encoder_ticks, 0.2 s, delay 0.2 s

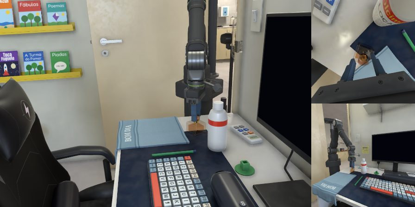R joints -30 38 101 0 42 -75, 430 241 81, -1 0 -100, 97 26 -1, 47. Camera 1224 712 464, -71 -62 -33, -64 77 -5
1703,2475,3192,2052,2528,1193,47

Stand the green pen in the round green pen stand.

1699,2448,3145,1984,2603,1203,47
